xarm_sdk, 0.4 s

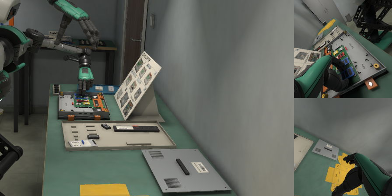R 438 -195 444, 0 0 -100, 100 0 0, 96, tips 15 -12 123, 21 106 124, 4 106 125, -13 107 122, -28 104 102. L 285 645 42, -2 -3 -100, -29 96 -3, 25, tips 15 -26 124, 24 -66 126, 6 -67 125, -10 -43 56, -22 -42 51. Base. Camera 729 -1482 658, -4 96 -27, 99 7 8
right.set_servo_cartesian([438.2, -195.3, 443.6, -180.0, 0.1, 90.0])
right.set_gripper_position(850)
right.move_thumb(14.9, -12.0, 123.1)
right.move_index(21.1, 105.6, 124.2)
right.move_middle(3.9, 106.3, 125.3)
right.move_ring(-12.5, 106.7, 121.6)
right.move_little(-28.1, 104.4, 102.2)
left.set_servo_cartesian([285.4, 645.1, 41.7, -178.5, -1.4, -163.2])
left.set_gripper_position(224)
left.move_thumb(15.1, -26.1, 124.2)
left.move_index(24.3, -65.8, 125.8)
left.move_middle(6.2, -66.8, 124.7)
left.move_ring(-9.7, -42.6, 55.9)
left.move_little(-21.9, -41.6, 51.2)
base.move(0.0, 0.0, 0.0)

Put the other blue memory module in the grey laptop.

right.set_servo_cartesian([437.9, -195.4, 443.7, -180.0, 0.1, 90.0])
left.set_servo_cartesian([285.9, 645.1, 40.1, -178.5, -1.3, -163.2])
left.set_gripper_position(247)
left.move_thumb(15.0, -24.9, 124.3)
left.move_index(24.4, -67.9, 125.6)
left.move_middle(6.2, -67.9, 124.8)
left.move_ring(-9.8, -42.8, 55.6)
left.move_little(-21.3, -40.7, 52.0)
base.move(0.0, 0.1, 0.0)
